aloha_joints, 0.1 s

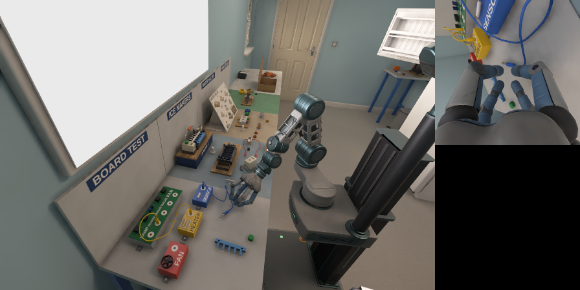R joints 79 -102 12 145 -14 -26 -152, 451 71 63, 59 48 -65, -80 26 -54, 29, tips 0 -24 157, 23 0 157, 0 24 158, -24 0 157. Torso joints 541. Base. Camera 482 713 824, 8 -82 -57, -99 -11 2
[1.383, -1.788, 0.216, 2.537, -0.239, -0.447, -2.645, 0.18, 0.000, -0.024, 0.157, 0.023, 0.000, 0.157, 0.000, 0.024, 0.158, -0.024, 0.000, 0.157, 0.541, 0.000, 0.000, 0.000]

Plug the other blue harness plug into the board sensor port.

[1.383, -1.921, 0.285, 2.408, -0.059, -0.358, -2.425, 0.18, 0.000, -0.024, 0.157, 0.024, 0.000, 0.158, 0.000, 0.024, 0.157, -0.024, 0.000, 0.158, 0.542, 0.000, 0.000, 0.000]
